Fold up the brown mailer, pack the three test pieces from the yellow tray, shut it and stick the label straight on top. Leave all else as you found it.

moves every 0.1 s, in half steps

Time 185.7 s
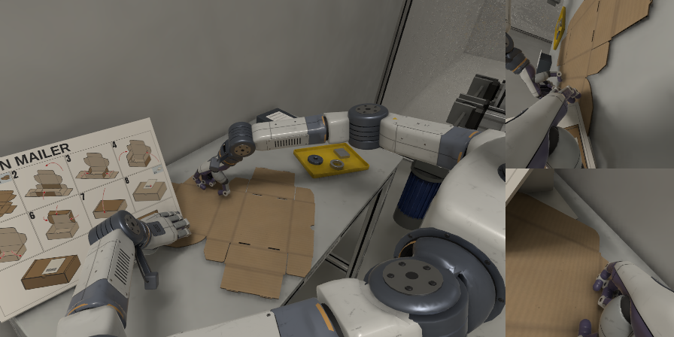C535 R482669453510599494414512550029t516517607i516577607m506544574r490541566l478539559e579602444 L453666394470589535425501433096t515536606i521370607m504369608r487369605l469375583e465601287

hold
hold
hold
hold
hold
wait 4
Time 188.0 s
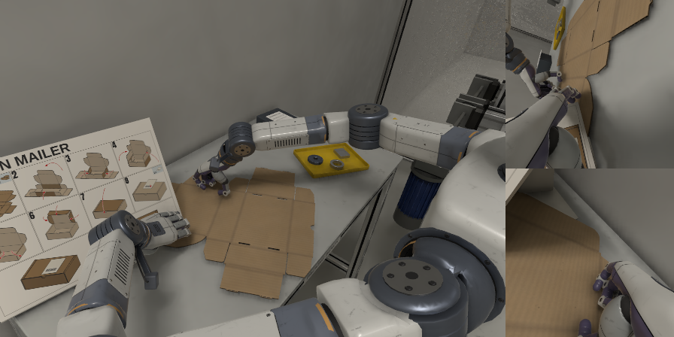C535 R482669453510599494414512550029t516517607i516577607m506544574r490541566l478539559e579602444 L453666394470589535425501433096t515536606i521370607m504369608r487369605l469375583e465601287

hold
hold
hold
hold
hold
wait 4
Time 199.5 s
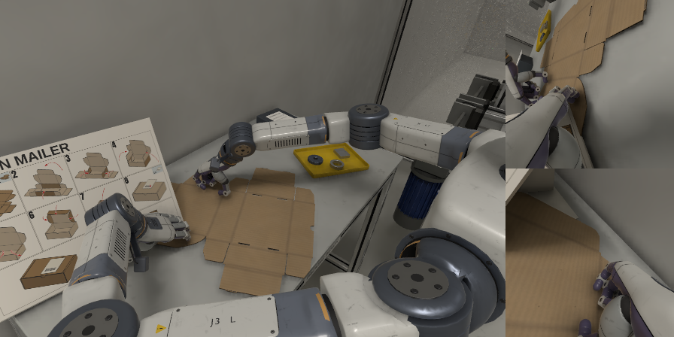C535 R482669453510599494415512551029t516517607i516578607m506544574r490541566l478539559e579602444 L451668394475595521420492440096t515536606i519368605m504369607r487369604l469375583e464600297

hold
R506518495499502496500 L500520497i505506505
R513518488499504496500i499502503 L501520492494502505500m501501501
R517518482498504497500 L503518488492506506500i505507505
R519518478496504495500i500499503 L505518484i506507506m502501502
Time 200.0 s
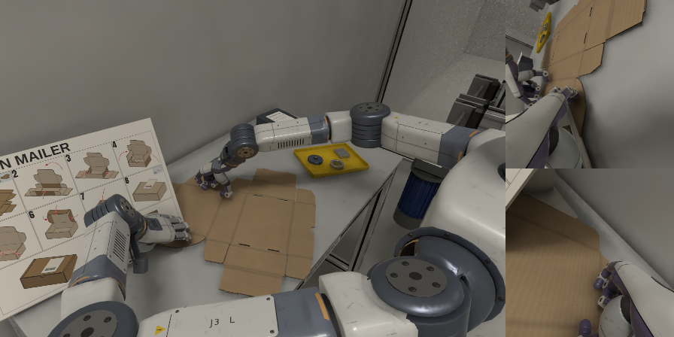C535 R484669452509599494416511553031t516517607i515581608m506544574r490541566l478539559e581601445 L452668393475595521419492441096t515536606i518368605m503369608r487369604l469375583e464600297

R521518474498504494500i500498502 L504518479493508508500i507507506
R521518474498506494500i500497502 L503518478495508506500i508507506
R518518474i500496502 L503520480494508505500i508508506m502502501
R519518476496504495500e506500505 L503520480492508506500i509509506
R519518476496504495500i500497502e506498505 L503518480492510506500m502502501
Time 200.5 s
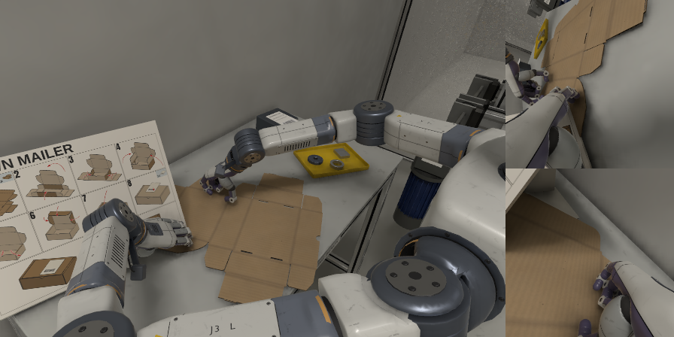C535 R488669446509599493418512557029t516517607i516578608m506544574r490541566l478539559e584601447 L453668390476595522417492445096t515536606i519368606m504369608r487369604l469375583e464600293

R519518476499506496500 L503518480i509510506m502502501
R519518476499506496500 L502520479493508508500i509510506
R519516476 L502520479493508508500i510510506
R519516476496504495500i500499501 L502520479492510506500
R519516476498506494500 L502520479492510506500
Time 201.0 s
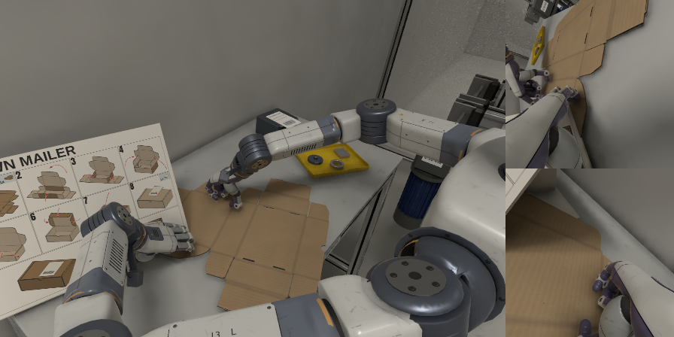C535 R491669441509599493421512560028t516517607i516576607m506544574r490541566l478539559e586600449 L454668386477595523415492449096t515536606i520369606m504370608r487369604l469375583e464600291

R519516476498506494500i500500501 L502520479493510508500i510510507
R518514477499504496500 L503520478493508508500i510511507
R518514477498504497500i500501502 L503520478493508508500
R518514477498506497500 L503520478493510508500
R519514476498506497500i499502502 L503520478493510508500i511511507
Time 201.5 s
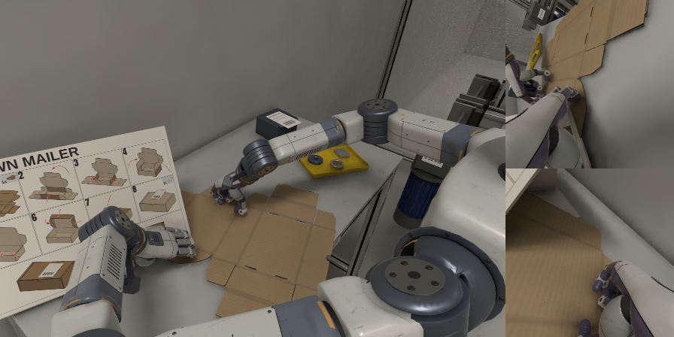C535 R495669436509599492424512564028t516517607i516576607m506544574r490541566l478539559e587601450 L456668383478595524412492452096t515536606i520370606m505370609r487369604l469375583e465600288

R519514476499506496500i499502503 L503520478493510508500
R519514476e500498500 L503520478493510508500
R518514477498504497500i499502503 L503520478493510508500
R518514477498506497500 L503520478493510508500i511512508m499500500
R518514477 L503520478495510506500
